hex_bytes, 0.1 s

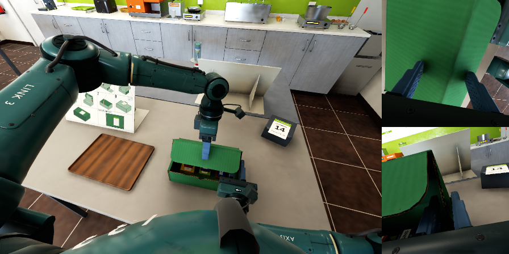R 162 476 297, 23 -2 97, 97 0 -23, 20. L 53 418 320, -4 98 -21, -19 -21 -96, 67. Base. Head 12 45. Camera 601, 0 71 71, 100 0 0

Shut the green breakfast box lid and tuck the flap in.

8017FE767800800800CC9800800800800800800651800800800800800
